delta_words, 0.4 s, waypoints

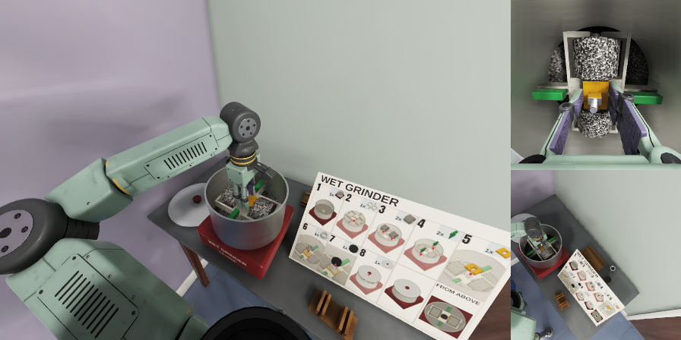R -25 389 357, 3 100 4, -51 5 -86, 39. Base. Camera 580, 0 62 78, 100 0 0

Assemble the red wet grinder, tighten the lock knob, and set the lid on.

R down 4 close 39 B500500500
